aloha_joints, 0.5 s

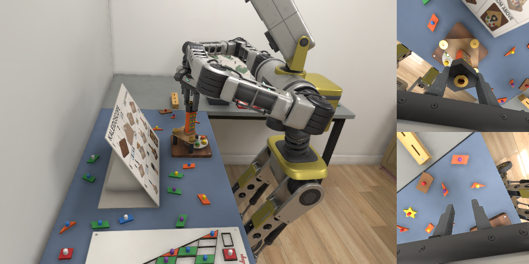R joints 101 88 -99 117 -89 92 -41, 339 -397 151, 0 0 -100, -94 34 0, 34. L joints 102 -11 -90 79 -78 90 -60, 352 -143 201, 1 0 -100, 49 -87 1, 48. Torso joints 373. Base. Camera 489 899 675, -15 -86 -49, -99 12 9
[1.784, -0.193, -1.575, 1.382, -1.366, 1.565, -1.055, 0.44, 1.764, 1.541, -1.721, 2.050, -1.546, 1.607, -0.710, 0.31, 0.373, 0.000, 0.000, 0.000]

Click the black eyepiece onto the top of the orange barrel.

[1.774, -0.186, -1.580, 1.384, -1.369, 1.559, -1.061, 0.35, 1.764, 1.540, -1.721, 2.048, -1.546, 1.607, -0.711, 0.31, 0.373, 0.000, 0.000, 0.000]
